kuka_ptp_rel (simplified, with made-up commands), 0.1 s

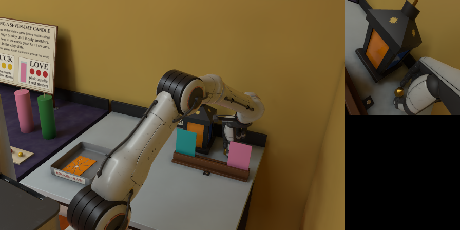R joints 12 43 76 29 48 -85, 793 -35 885, 0 1 -100, 83 56 0, 20, tips 21 38 176, 22 95 178, 9 62 105, -14 57 94, -30 56 84. Torso joints 488. Base. Camera -410 -451 1667, 77 44 -45, 51 -86 4

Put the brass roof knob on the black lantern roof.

GRIP(14.1)
SET_thumb({thumb_x 0.1, thumb_y 1.3, thumb_z 0.0})
SET_index({index_x 0.1, index_y -1.4, index_z 0.1})
